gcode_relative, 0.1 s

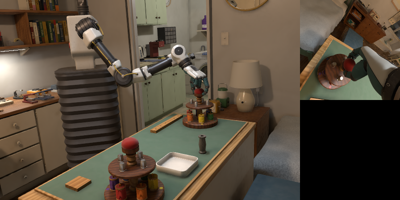R 552 -422 174, 0 1 -100, 64 -77 0, 41, tips 17 19 124, 25 74 125, 6 75 125, -10 43 56, -22 42 51. Base. Camera 115 -1718 479, 14 96 -24, 99 -16 -7

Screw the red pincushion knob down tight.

G91 G1 X0.7 Y0.5 Z-0.2 A-0.2 B-0.1 C-11.3 S26.3
M100 (thumb) -0.2 -2.0 1.6
